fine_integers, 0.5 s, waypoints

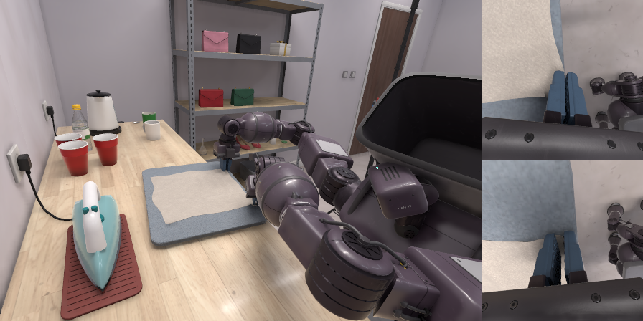R 448 -630 943, 5 0 -100, -100 8 -5, 9. L 468 -360 951, -14 -52 -84, -94 33 -5, 2. Camera 878 221 1380, -47 -79 -39, -87 49 5
44789,-63035,94278,-21114,22770,-611,872,46802,-36007,95075,15228,-21803,5076,177

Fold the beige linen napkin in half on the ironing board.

45286,-63178,94579,-21113,22768,-565,873,47269,-36283,95274,15272,-21864,5010,134
